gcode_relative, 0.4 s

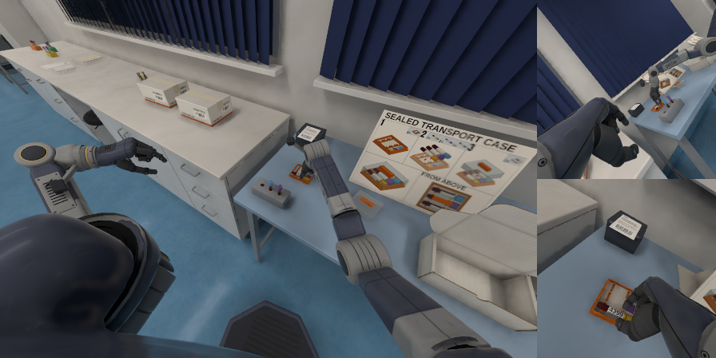R 653 67 30, -6 23 -97, 96 -26 -12, 10, tips 16 29 124, 15 62 126, 7 45 66, -10 42 59, -22 41 54. L 363 491 206, 44 -45 -78, -54 56 -62, 23, tips 15 -20 124, 15 -73 125, 6 -43 74, -10 -41 66, -21 -39 60. Base. Head 20 48. Camera 107 30 596, 62 23 -75, 35 -94 0

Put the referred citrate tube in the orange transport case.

T1 G91 G1 X-2.0 Y1.1 Z35.3 A-1.5 B-0.4 C1.0 S9.7
T1 M100 (index) 0.2 -1.0 0.1
T1 M100 (middle) -0.9 -0.4 1.6
T1 M100 (ring) 0.0 -0.1 1.0
T1 M100 (little) -0.3 -0.1 1.3
T2 G91 G1 X0.0 Y0.0 Z0.0 A0.0 B0.0 C0.0 S23.2
